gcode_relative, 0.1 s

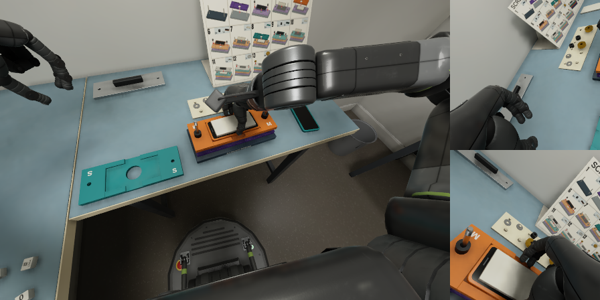R 445 -109 75, 1 3 -100, 99 16 2, 61, tips 14 5 124, 24 81 126, 7 82 125, -10 41 58, -22 41 53. L 466 243 201, -1 0 -100, -90 44 1, 27, tips 15 -26 124, 23 -68 125, 6 -68 126, -10 -40 66, -21 -39 59. Base. Camera 177 -15 402, 47 -14 -87, -20 -98 5

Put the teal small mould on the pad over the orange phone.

T1 G91 G1 X-0.1 Y-0.2 Z3.6 A0.0 B0.0 C0.0 S72.6
T1 M100 (little) 0.0 -1.1 1.1
T2 G91 G1 X0.0 Y0.0 Z0.0 A0.0 B0.0 C0.0 S27.5
